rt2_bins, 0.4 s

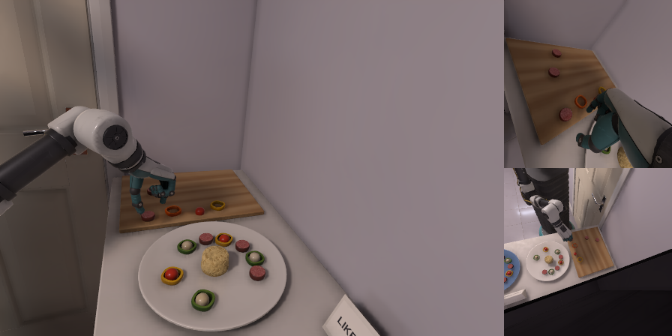R 482 -263 77, 0 0 -100, 100 7 0, 29, tips 15 16 124, 15 77 125, 6 44 74, -10 40 66, -21 39 60. Base. Camera 157 -765 432, 75 53 -39, 61 -79 11

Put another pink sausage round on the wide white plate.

0 133 146 120 128 128 136 176 128 128 128 128 128 128 128 128 128 128 128 128 128 128 128 128 128 128
